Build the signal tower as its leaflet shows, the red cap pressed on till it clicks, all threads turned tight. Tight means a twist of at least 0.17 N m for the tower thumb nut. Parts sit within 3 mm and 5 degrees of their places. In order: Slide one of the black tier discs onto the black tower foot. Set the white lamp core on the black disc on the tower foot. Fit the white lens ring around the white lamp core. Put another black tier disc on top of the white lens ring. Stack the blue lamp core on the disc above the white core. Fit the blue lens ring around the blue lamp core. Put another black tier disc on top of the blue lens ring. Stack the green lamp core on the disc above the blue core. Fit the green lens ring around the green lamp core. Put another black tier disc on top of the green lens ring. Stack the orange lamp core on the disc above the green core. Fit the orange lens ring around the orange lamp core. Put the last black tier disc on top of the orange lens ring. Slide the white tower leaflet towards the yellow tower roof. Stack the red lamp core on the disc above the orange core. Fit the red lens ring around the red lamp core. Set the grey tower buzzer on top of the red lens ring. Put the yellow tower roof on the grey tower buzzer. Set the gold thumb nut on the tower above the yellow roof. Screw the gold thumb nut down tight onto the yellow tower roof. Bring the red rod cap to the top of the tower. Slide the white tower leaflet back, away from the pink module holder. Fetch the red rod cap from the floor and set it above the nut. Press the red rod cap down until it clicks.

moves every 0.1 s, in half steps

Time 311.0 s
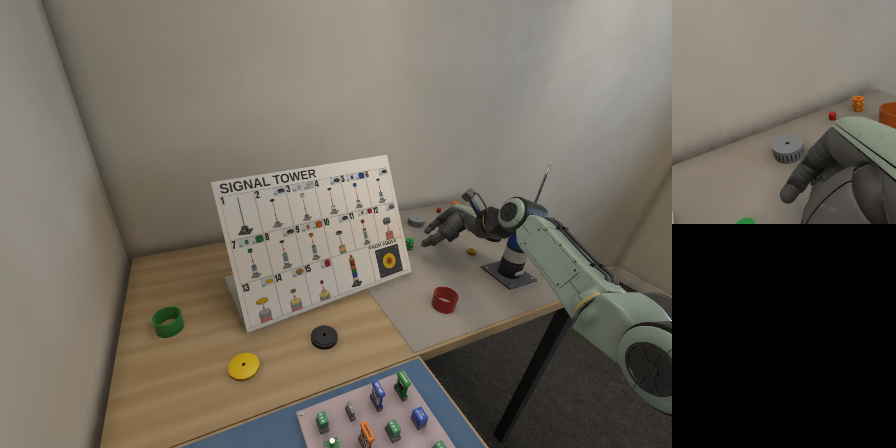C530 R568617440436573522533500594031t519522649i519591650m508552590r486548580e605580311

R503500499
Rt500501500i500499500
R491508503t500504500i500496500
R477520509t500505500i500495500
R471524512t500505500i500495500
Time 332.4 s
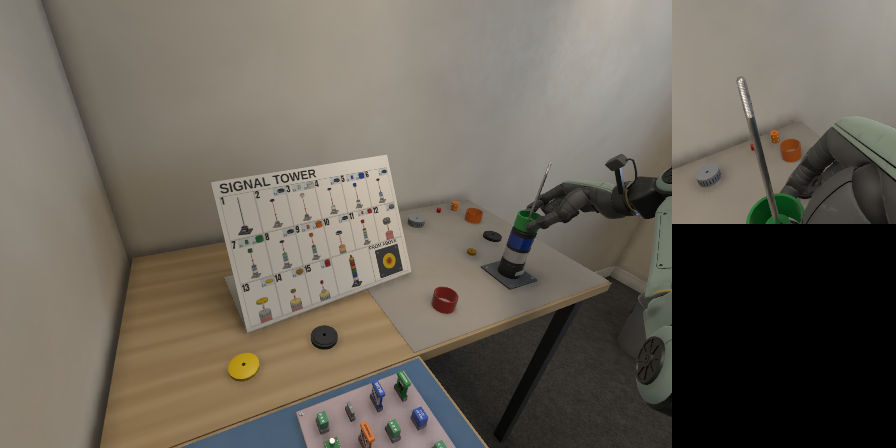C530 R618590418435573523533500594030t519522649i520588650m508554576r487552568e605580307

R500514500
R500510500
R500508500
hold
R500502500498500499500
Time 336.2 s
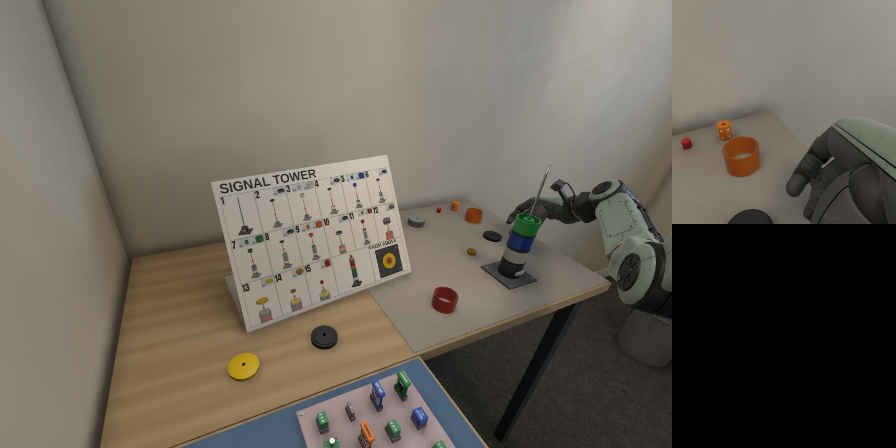C530 R634619459444581520533500594034t520520637i520593640m508553589r487548579e622573341

R475524510m500500501
R471528512i500503498
R473526511
R479522510
R483518508
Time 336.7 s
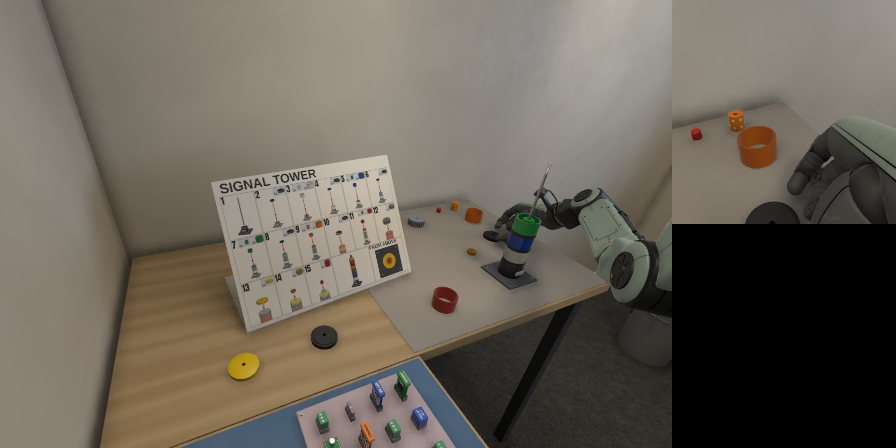C530 R627626462444581519533500594036t520518636i520594637m508553590r487548580e620573342

R487514506
R490510505
hold
hold
hold
R498502499t501504494i501496494
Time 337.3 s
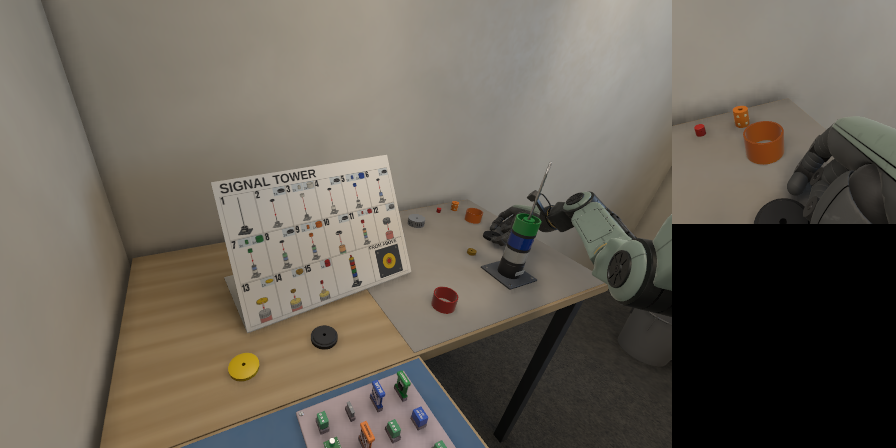C530 R625628463444581520533500594036t520518636i520594637m508553590r487548580e619573343

R496504499t502505492i502495493
R493506500t502505493
R494506501t501504497i501496498
R497506501i500496499
R497504501t500502500i500495500
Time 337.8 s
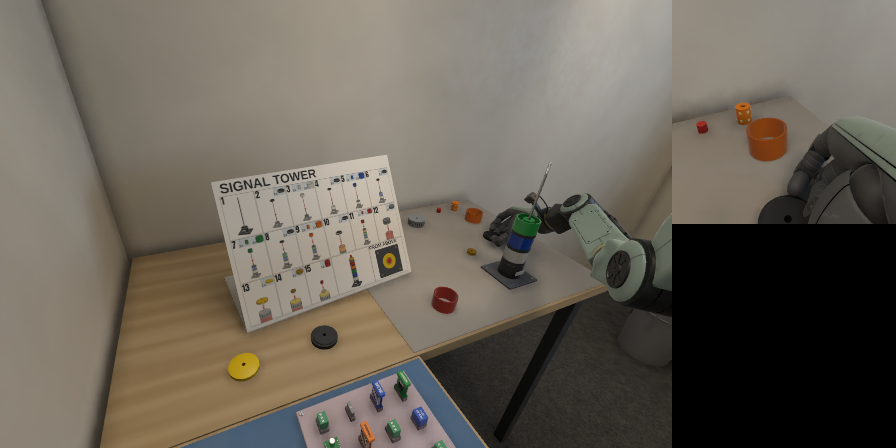C530 R624630463444581520533500594027t522524629i522588631m508553590r487548580e619573343

Rt499499501i500498499
Rt499504501i501495498m500500497r500500497
Rt500508500i502491497m500500496r500500496
Rt500510498
R500492500t501511495i502489497m500500496r500500496
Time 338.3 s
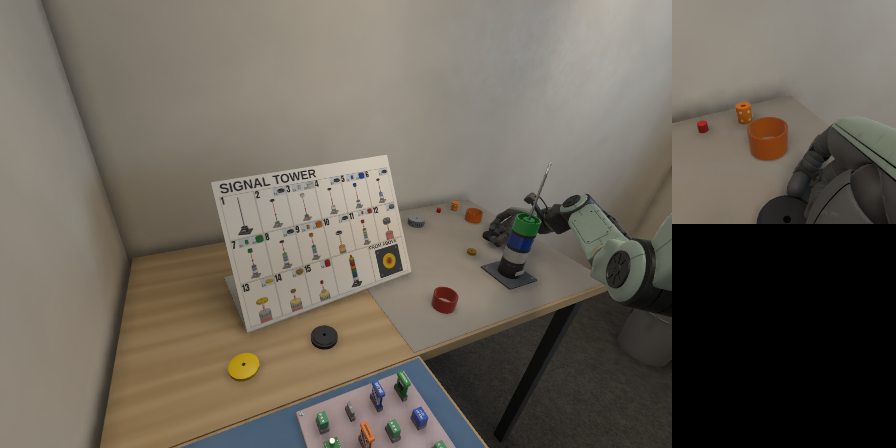C530 R624630463444581520533500594027t522524631i523587630m508553586r487548576e619573343

R500482500i501489497m500500496
R498462499r500500497
R499442494m500500496r500501497
R499420487
R498406482t500510497m500500496r500501497
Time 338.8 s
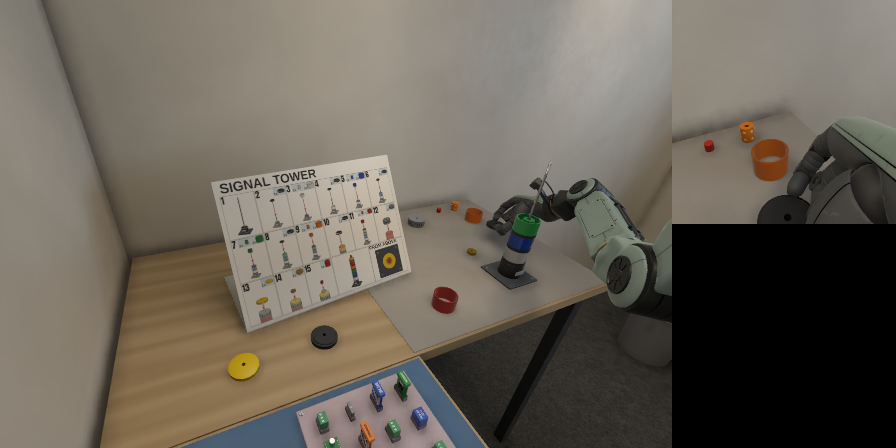C530 R623617462445581520534500594027t523524629i522588631m508553580r487549572e618574340

R496400476
R495398471m500500497r500501497
R495396468
R495396468m500501498r500501498
R494398465
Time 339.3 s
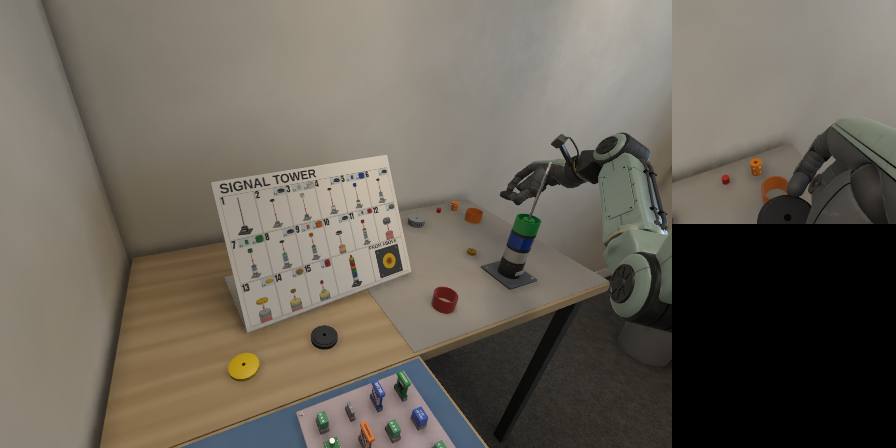C530 R622589454445581520534500594027t523524629i522588631m508553576r487550568e617575337

R492398464
R492398461
R490400457
R486406452
R484414444
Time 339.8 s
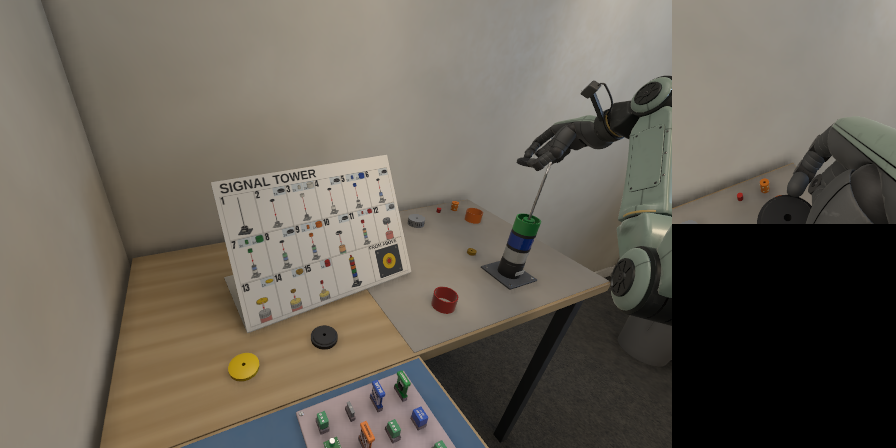C530 R619562442445581521534499594027t523524629i522588631m508554576r487551568e619574340

R483430431
R482448419
R485462416
R489474426
R495496449
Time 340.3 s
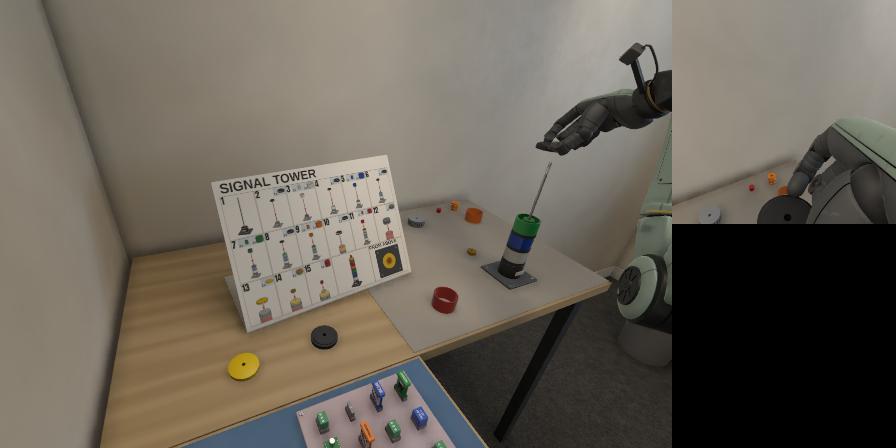C530 R615549422445581521534499594027t523524629i522588631m508554576r487551568e619575335

R499516473
R499516490
hold
hold
hold
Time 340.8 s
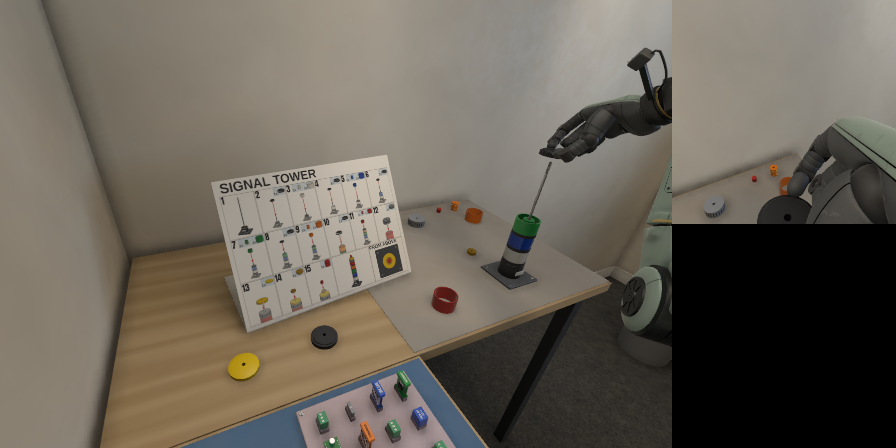C530 R615551418444581520534500594027t523524629i522588631m508554576r487551568e618577331

R500508500505500496500
R500516500507500493500
R500516500
R500514500
R500514500501500498500
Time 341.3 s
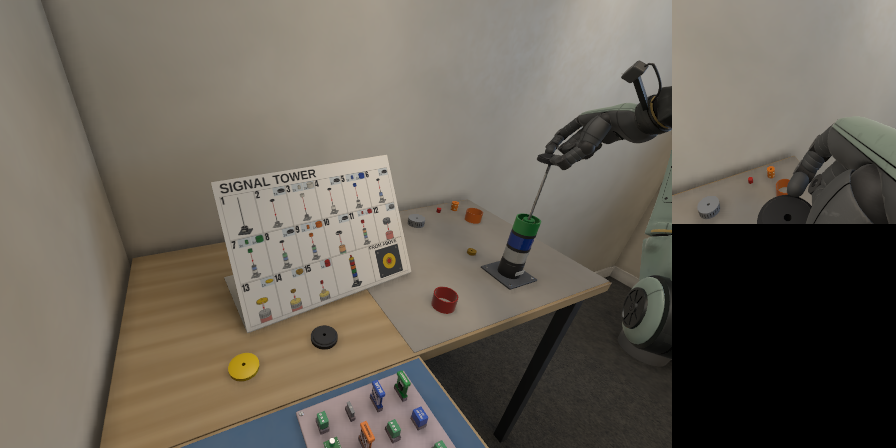C530 R615555418447582522533496594027t523524629i522588631m508554576r487551568e615578327

R500516500
R501528498
R500542500
R500560500t499510497r500501500
R500576500
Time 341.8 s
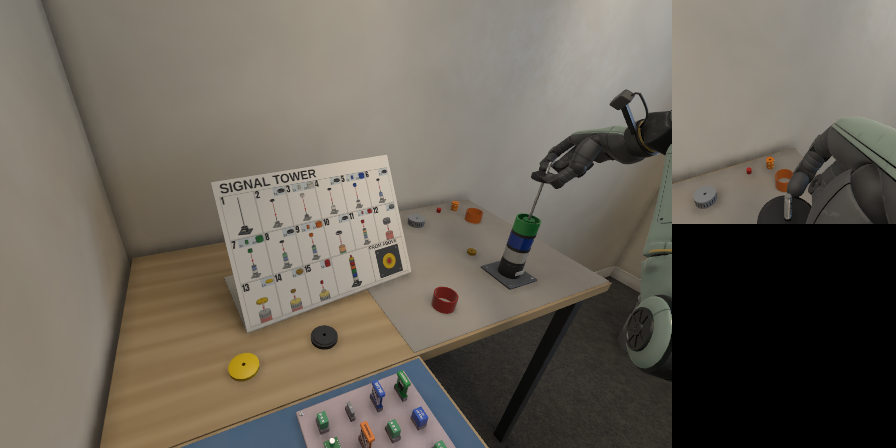C530 R616567418447582522533496594027t522524629i522588631m508554576r487551568e611579319

R500588500
R500590500
R500580500
R500562500
R501542498
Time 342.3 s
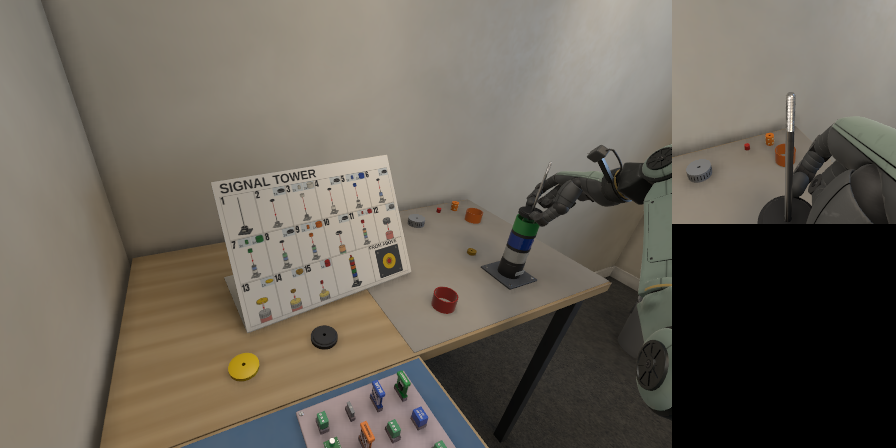C530 R616587418447582522533496594027t522524629i522588631m508554576r487552568e605580306

R501526498
R500512500
hold
hold
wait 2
Ri502489497
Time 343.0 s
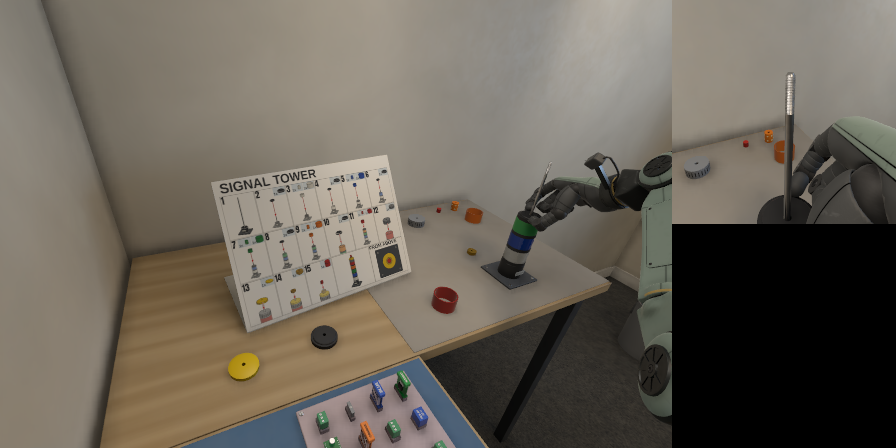C530 R616589418448582523533495594027t522524629i522588631m508554576r487552568e604580305

Rt500507503i500495505m500500501
Rt500497514i498514516m500499504r500499502
Rt497479519i497528518m500498508r500498506
R497508501499500502500t492466514i498537510m500498510r500499506
Rt501467505i500520502m500499509r500499507
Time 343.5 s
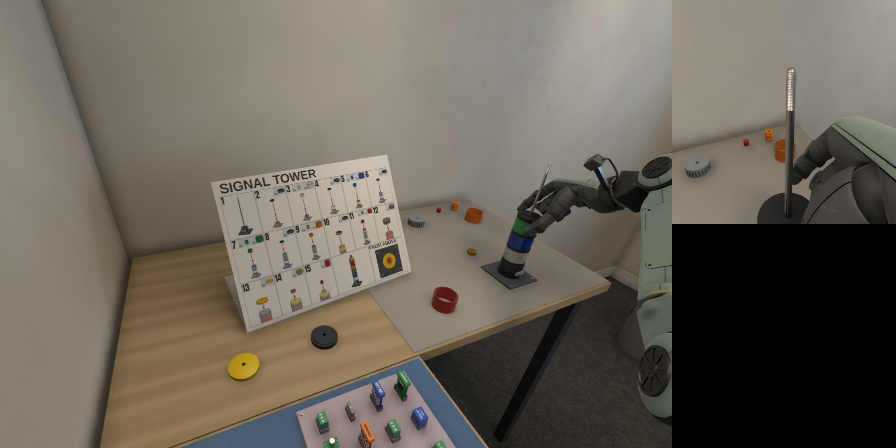C530 R615590418447582523533495594067t517500649i520620649m508551585r487550573e604580305

Rt500481499m500501506r500499506
Ri500502500r500499505
Rr500499503
Rt500499500
Ri500501500
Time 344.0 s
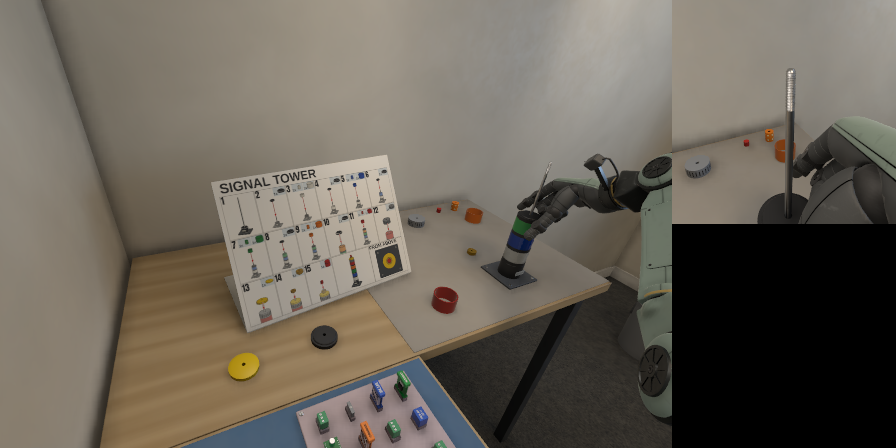C530 R615590418447582523533495594083t519487647i520625649m508553589r487549579e604580305

R503498499t500506501i500499500
R518488495497500501500t500510501i500496501
R540478490492500502500t500512501i500494501
R564472487492500502500t500511500i500494500
R581474489496502499500t500511500i500494499
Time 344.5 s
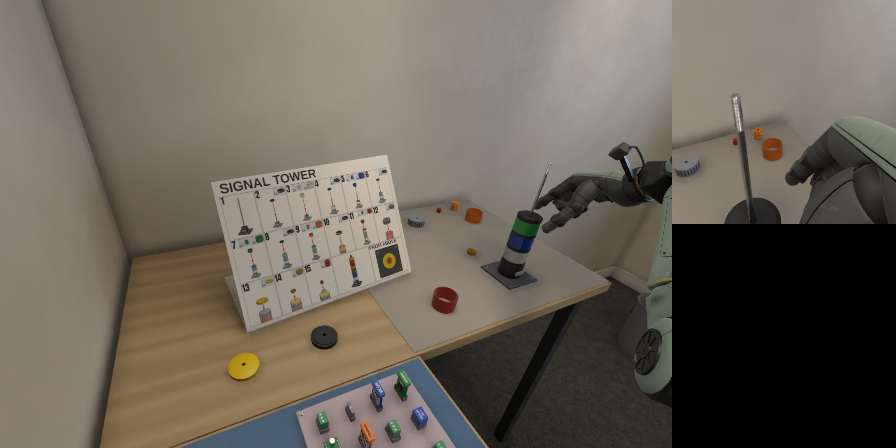C530 R626585416447582520534499594063t520501649i520614651m508553589r487548579e607580310

R577478503498506496500t500511500i500495499
R558482517498510496500t500511500i500494499
R534484539496516495500t500512500i499492500
R513482561497520493500t500511500i500490500
R491482580499526494500t500509500i500489500
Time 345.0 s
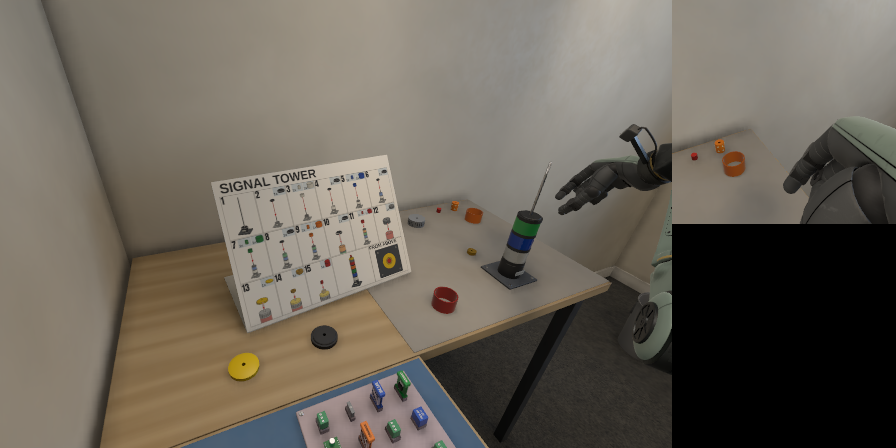C530 R637580426453585525547500589040t520518649i520602650m508553589r487548579e614579320

R474486591498530496500t500502500i500489500
R463490593498530496500t500501500i500491500
R458492594499530494500t500501500i500496500
R455496595499530494500t500501500i500498500
R453498594498530496500t500505499i500494499m500500498r500500499
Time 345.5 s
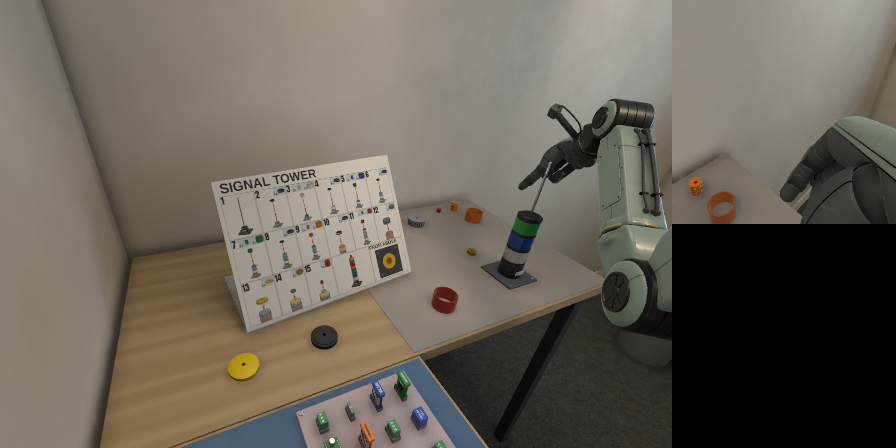C530 R628578452464587534569501572032t520521649i520592650m508553589r487548579e613576335

R451502592498530496500t500501500i500499500m500500501r500500501
R451506592499530497500m500500501
R454512592499530497500r500500501
R457516591498530496500
R462522587498528496500
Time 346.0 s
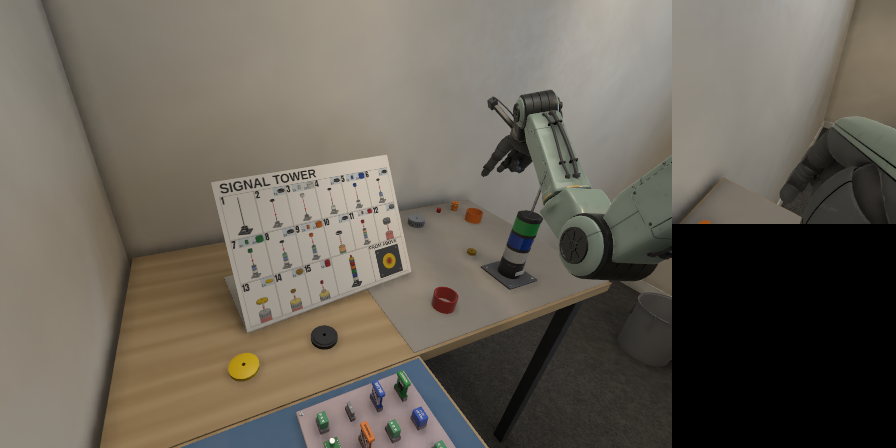C530 R617581477476589540586501550031t519522649i520591650m508552590r487548580e606568355

R469528580498526496500
R475534572497524498500
R480538563498522499500
R486540558499520497500
R492542549498516499500
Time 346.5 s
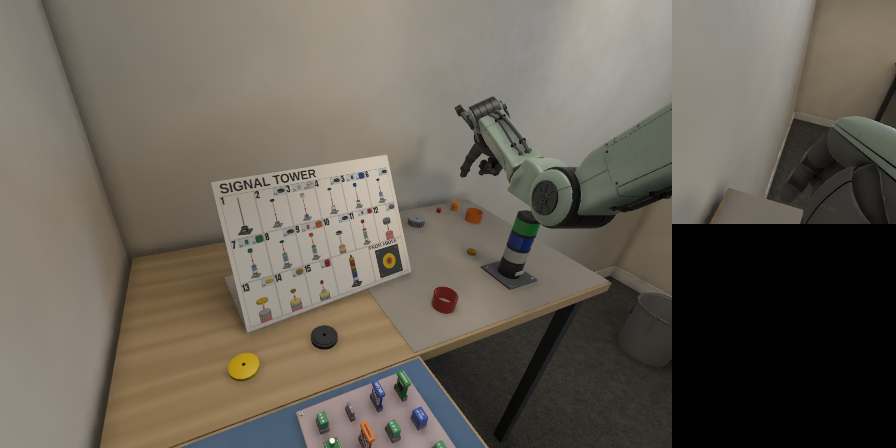C530 R612591496486590541595500531031t519522649i520591650m508552590r487548580e600556373

R493542541498512499500
R495532526498508499500
hold
hold
hold
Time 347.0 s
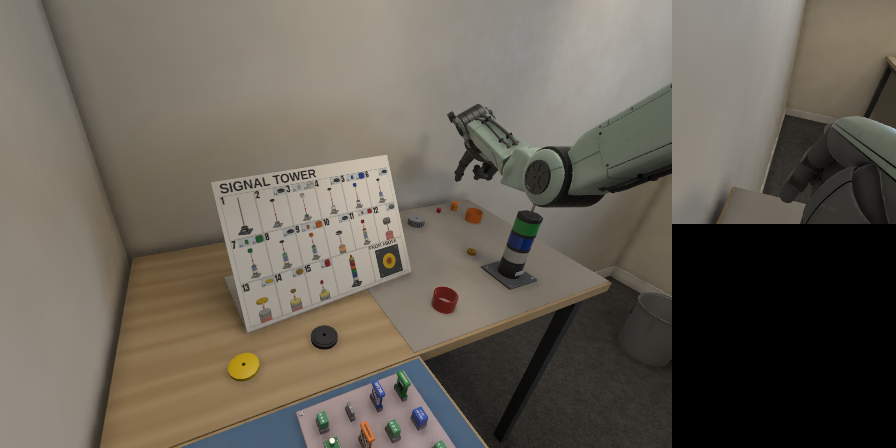C530 R612596500489591541596500527031t519522649i520591650m508552590r487548580e598550379

hold
R500508500e499508497
R500522500e499522497
R500538500e500536500
R500548500e500544500
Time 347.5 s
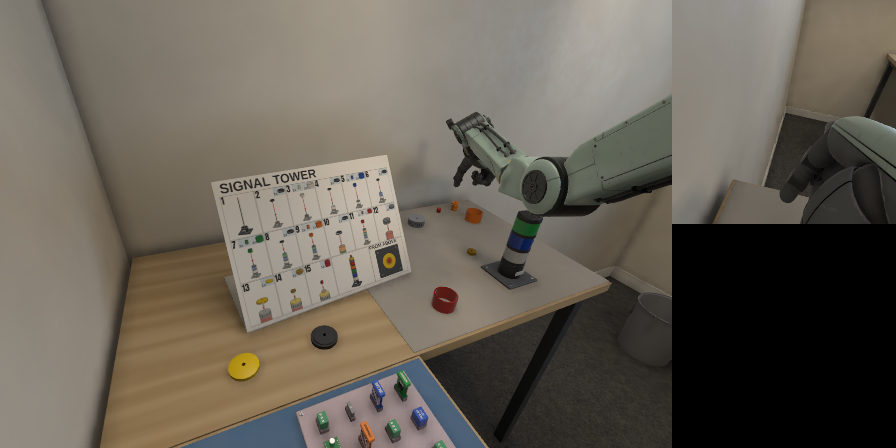C530 R612602500489591540596500527031t519522649i520591650m508552590r487548580e598554379

R500552500e499546497
R500548500e499544497
R500542500e498542499
R500530500e500542500
R500516500e500530500
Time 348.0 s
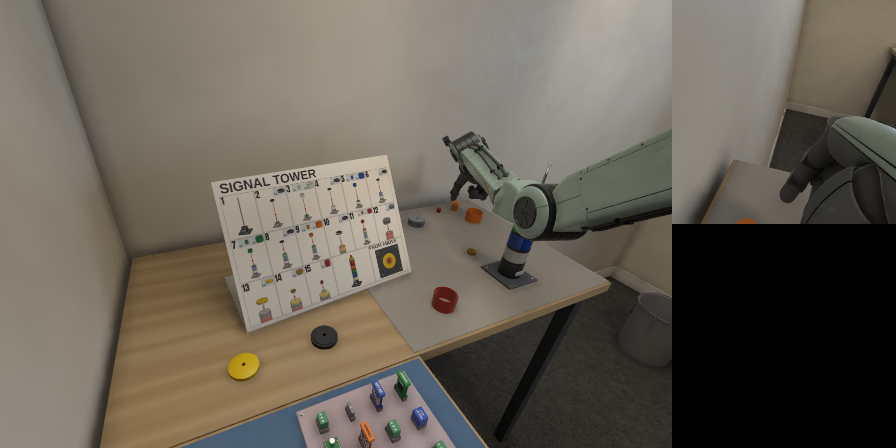C530 R612613500489591541596500527031t519522649i520591650m508552590r487548580e598566379

hold
hold
hold
R498500499
R499502502t500501500i500498500
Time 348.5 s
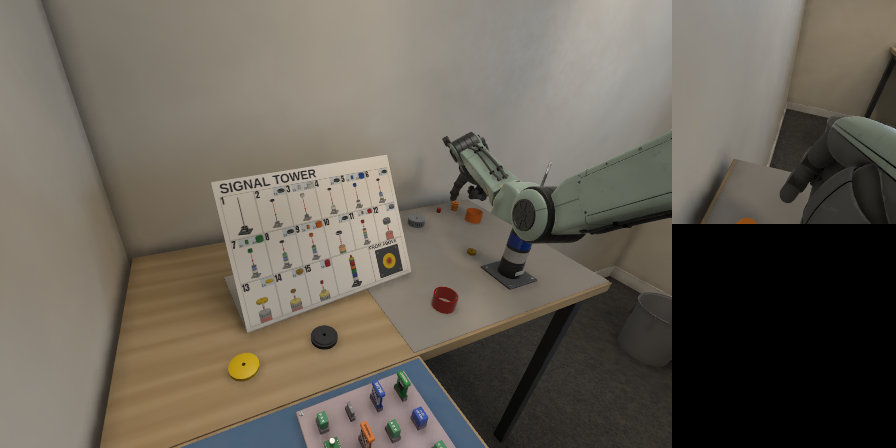C530 R611614500489591541596500527031t519522649i520591650m508552590r487548580e598567379

R497512508t500505500i500495500
R496526517i500494500
R496532521t500505500i500494500
R496532521t500504500i500494500
R497526519t500504500
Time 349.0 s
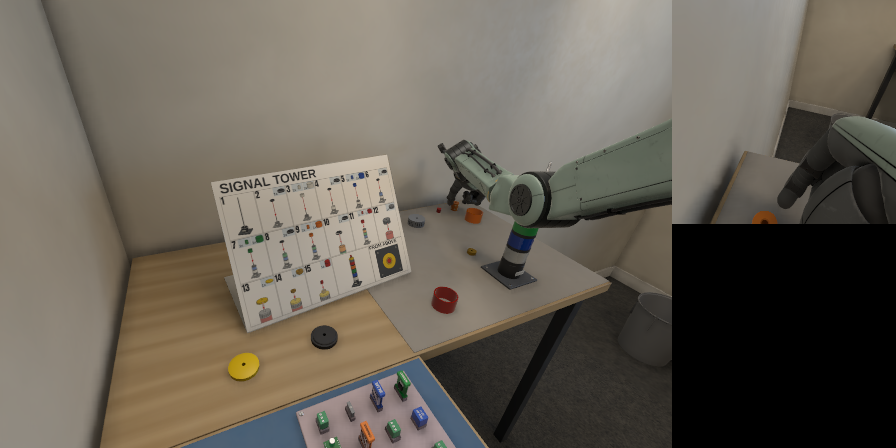C530 R610621505489591540596500527021t520528649i520583650m508552590r487548580e597562384

R497522515t500501500
R498516511t500505499i500494499m500500498r500500498
R497512508t500502500i500500499m500500499r500500499
R498508503i500501500m500500501r500500501
Rm500500501r500500501
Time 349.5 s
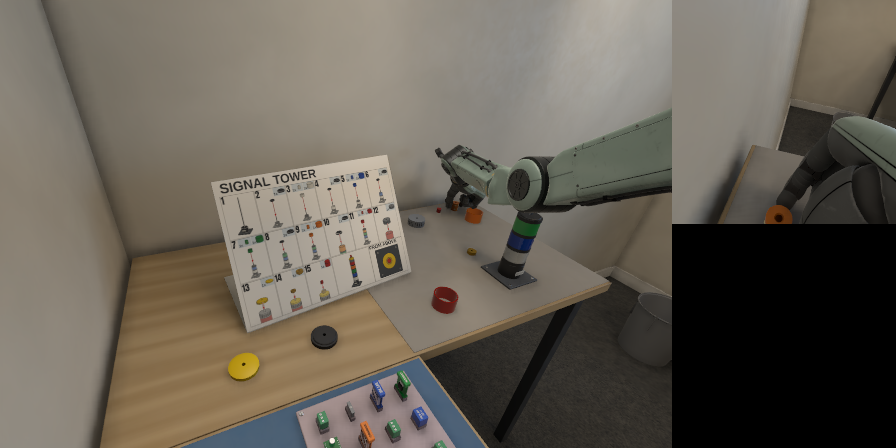C530 R610625507489591540596500527017t520531649i520581650m508552589r487548580e597557388

hold
hold
R501500503t500501500i500498500
R501502503t500505500i500495500
Ri500494500
Rt499505500i500494500
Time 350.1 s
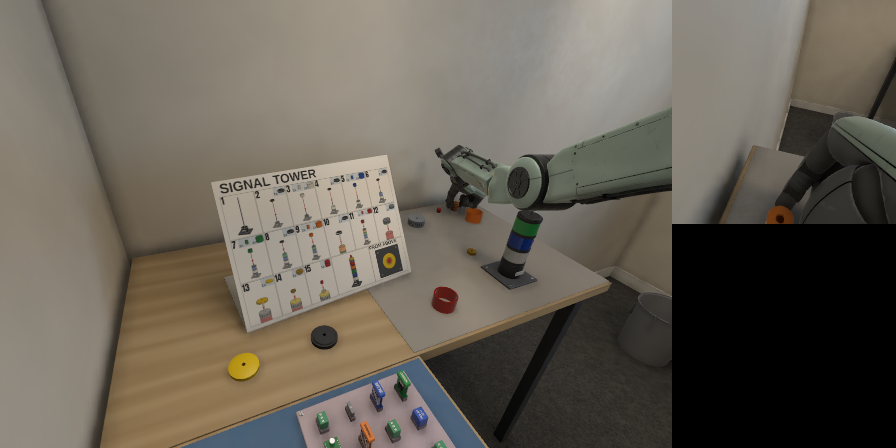C530 R610625508489591541596500527011t520535649i520577650m508552589r487548580e597556389

R500500500t500504500i501494500
R500498500t500504500i501494500
R500492500t500502499i500497499
R500484500t501506498i501494498m500500498r500500498
R500474500t501511497i501490497m500500496r500500496
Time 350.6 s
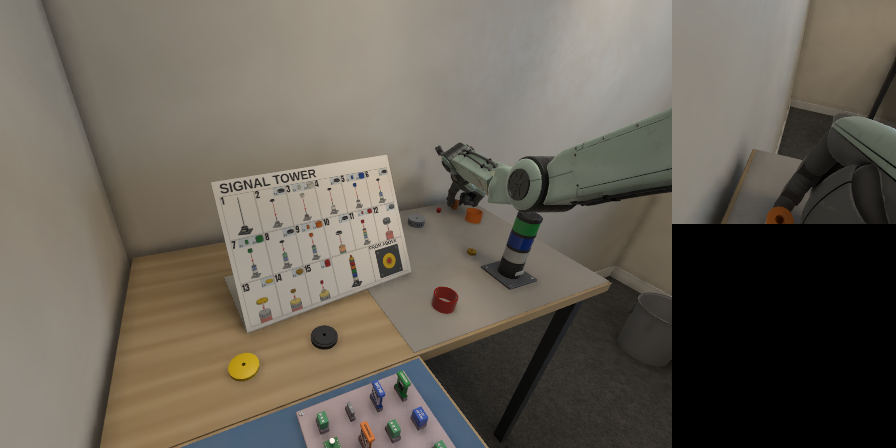C530 R610622508489591540596500527008t520537649i521574650m508553589r487549579e597557388

R500470500t501512497i502489497
R500480500t501512497i502489497m500500496r500500496
R500492500i502488497m500500496r500500497
Rm500500496r500500497
Rm500500496r500500497
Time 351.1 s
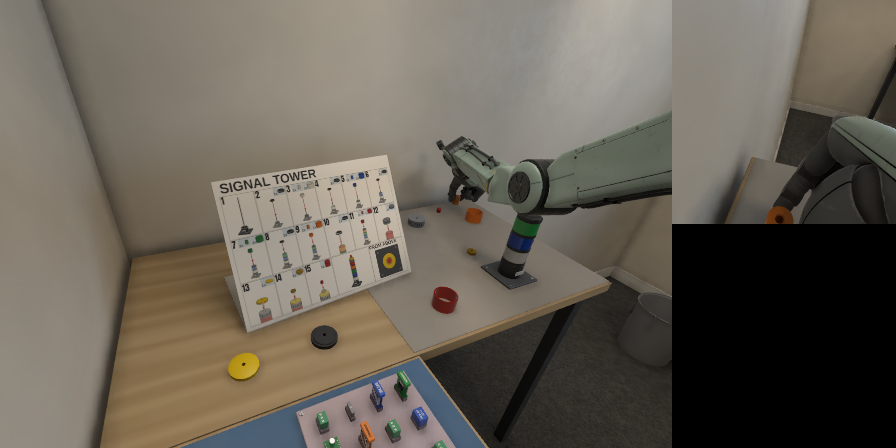C530 R610619508489591540596500527007t520537649i521573651m508553582r487549573e597558388

hold
R500492500t501512497m500500496r500501497e499494497
R500480500e499480497
R500466500m500500497r500501497e499468497
R499456497m500501498r500501498e499464497
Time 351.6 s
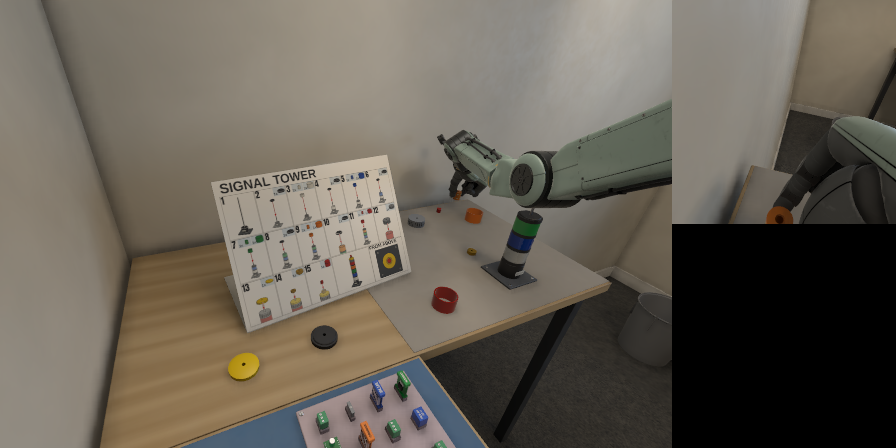C530 R610613508489591541596500527007t520537649i521573651m508553577r487550569e597554388

R499452497e499462497
R500454500m500501499r500502499e501460498
R500462500e500460500
R500460500e500460500
R500460500e500460500
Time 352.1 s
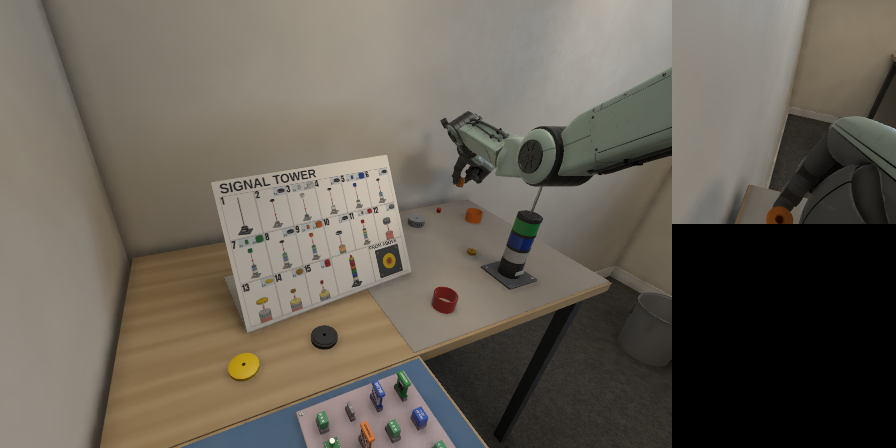C530 R610602508489591540596500527007t520537649i521573651m508554576r487552568e597543387

R500462500e500460500
R500462500e500460500
R500460500e500462500
R500462500e500462500
R500464500e500462500
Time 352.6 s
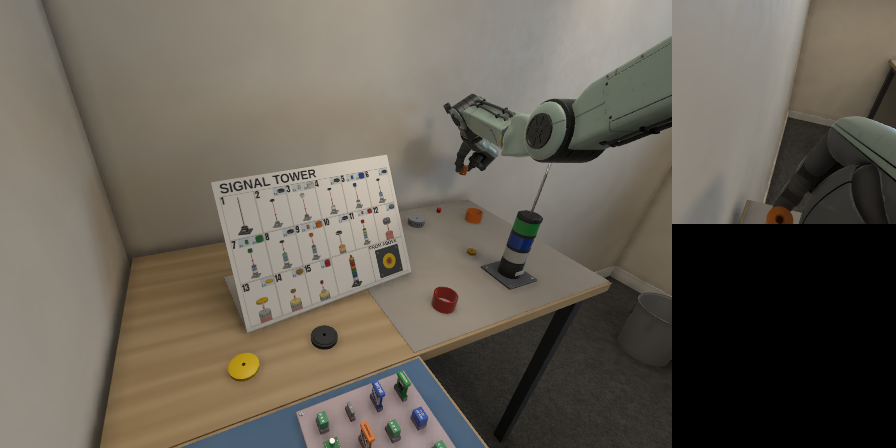C530 R610590508489591541596500527007t520537649i521573651m508554576r487552568e597533387

R500466500e500462500
R500474500e500460500
R500488500e500474500
Re500492500
hold
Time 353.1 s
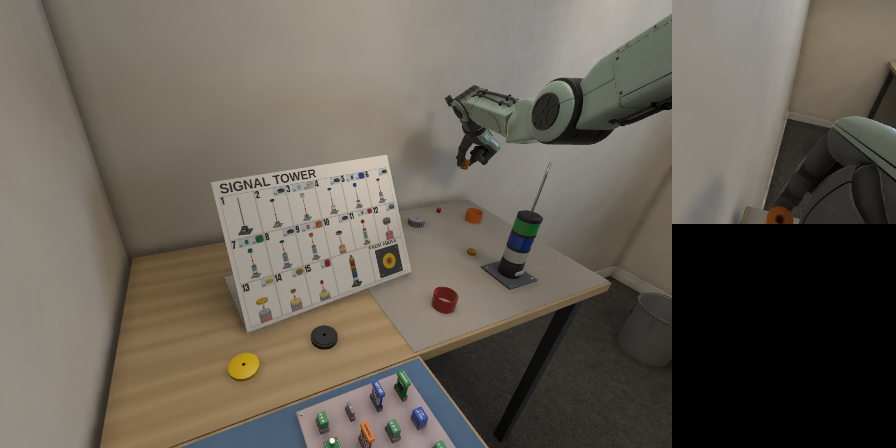C530 R610586508489591540596500527007t520537649i521573651m508554576r487552568e597525388

hold
hold
R502484487500496500500
R503472471500492500500
R505472460500490500500
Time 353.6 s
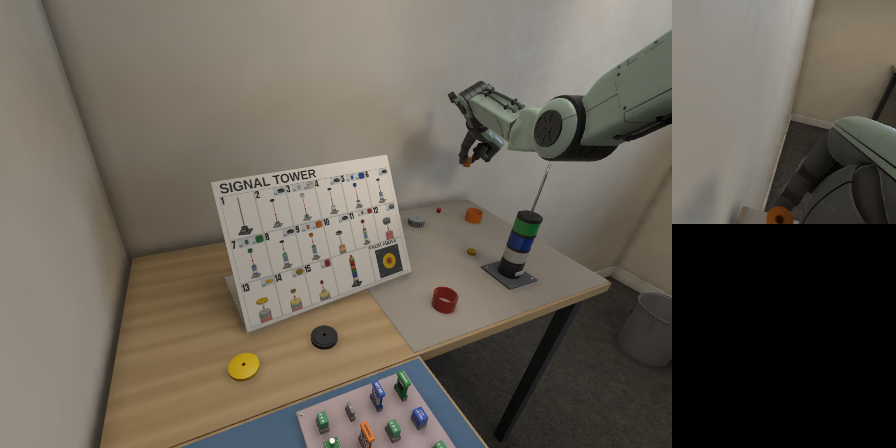C530 R610583505488591540596500529007t520537649i521573651m508554576r487552568e598531383

R505474453500488500500
R504476450500486500500
R503476447500484500500
R506476439500482500500
R507474431500480500500
